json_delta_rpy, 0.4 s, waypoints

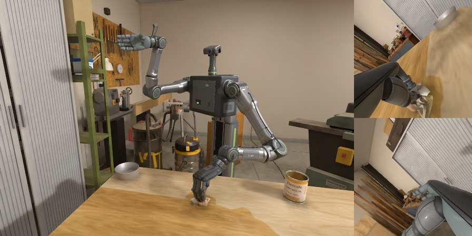R 709 60 842, 59 79 -17, 80 -60 3, 114, tips 18 -13 147, 25 124 148, 5 125 149, -15 125 145, -33 123 122. L 571 497 95, 27 14 -95, -94 26 -23, 0, tips 18 -47 149, 25 -64 151, 5 -61 149, -15 -57 145, -33 -60 130. Camera 1068 1072 645, -53 -82 -22, -84 54 0

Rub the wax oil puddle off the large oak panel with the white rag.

{"right": {"position": {"x": -0.1, "y": -0.5, "z": 0.1}, "rotation": {"roll": 0.0, "pitch": -0.1, "yaw": 0.0}}, "left": {"position": {"x": -37.9, "y": -10.0, "z": 0.8}, "rotation": {"roll": 0.3, "pitch": -0.2, "yaw": 0.6}, "thumb": {"thumb_x": 6.1, "thumb_y": -43.6, "thumb_z": -23.3}, "index": {"index_x": -2.4, "index_y": 28.0, "index_z": -13.2}, "middle": {"middle_x": 0.8, "middle_y": 11.9, "middle_z": -6.5}, "ring": {"ring_x": 0.0, "ring_y": 0.1, "ring_z": 0.0}, "little": {"little_x": 0.0, "little_y": -0.2, "little_z": 0.0}}}
